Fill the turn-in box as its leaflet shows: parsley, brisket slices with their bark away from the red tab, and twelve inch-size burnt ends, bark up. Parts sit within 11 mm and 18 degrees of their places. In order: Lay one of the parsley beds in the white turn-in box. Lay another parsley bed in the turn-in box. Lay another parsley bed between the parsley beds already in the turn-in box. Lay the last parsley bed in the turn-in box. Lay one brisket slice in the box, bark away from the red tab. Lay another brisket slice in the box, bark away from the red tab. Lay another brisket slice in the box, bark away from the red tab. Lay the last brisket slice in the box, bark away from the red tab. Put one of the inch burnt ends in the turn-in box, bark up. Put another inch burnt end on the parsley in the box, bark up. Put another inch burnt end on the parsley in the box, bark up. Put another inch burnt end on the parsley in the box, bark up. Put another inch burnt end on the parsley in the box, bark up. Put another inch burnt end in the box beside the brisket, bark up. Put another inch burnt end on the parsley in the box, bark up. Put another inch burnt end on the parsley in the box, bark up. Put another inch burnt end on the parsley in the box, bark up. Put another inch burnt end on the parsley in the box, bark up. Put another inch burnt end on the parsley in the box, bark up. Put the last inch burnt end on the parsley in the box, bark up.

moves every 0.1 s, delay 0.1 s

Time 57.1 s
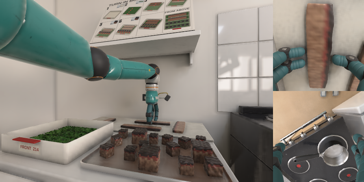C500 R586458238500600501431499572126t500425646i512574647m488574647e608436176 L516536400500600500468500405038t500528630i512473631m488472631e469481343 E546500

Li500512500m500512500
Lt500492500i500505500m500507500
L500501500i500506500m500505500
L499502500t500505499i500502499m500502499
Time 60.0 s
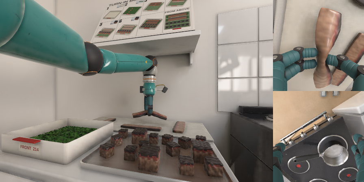C500 R586458238500600501431499572126t500425646i512574647m488574647e608436176 L512526398500600499512500401010t500517630i512490631m488490631e462477344 E546500

L486496492500461500500
L486497492500461500500
L485498493500461500500
L485499493500460500500
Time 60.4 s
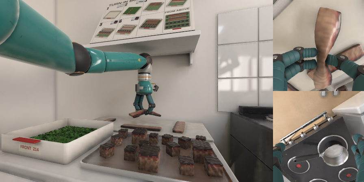C500 R586458238500600501431499572126t500425646i512574647m488574647e608436176 L505525395499600500565500424010t500517630i512490631m488490631e452477345 E546500

L486499493500460500500
L486500493499461500500
L486500493499461500500
L486500493500461499500
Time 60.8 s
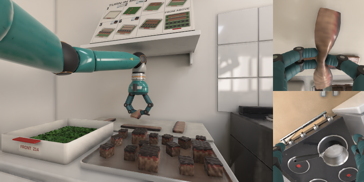C500 R586458238500600501431499572126t500425646i512574647m488574647e608436176 L499524392500600499597500475010t500517630i512490631m488490631e443477344 E546500

L486500492501461498500
L486500492501460498500
L486499493502460498500
L485499492502461498500
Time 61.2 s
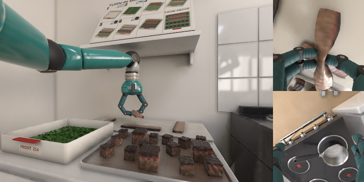C500 R586458238500600501431499572126t500425646i512574647m488574647e608436175 L492524388502600503591497541010t500517630i512490631m488490631e433475342 E546500

L484498492503461497500
L483498491503461497500
L480495489503462495500
L475492487504464495500
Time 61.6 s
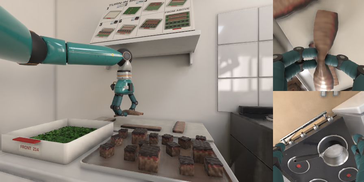C500 R586458238500600501431499572126t500425646i512574647m488574647e608436175 L485523384504599510560490580010t500517630i512490631m488490631e421468337 E546500

L471488484502471497500
L468485482498480498500
L462486481493490501500
L457489480491497503500
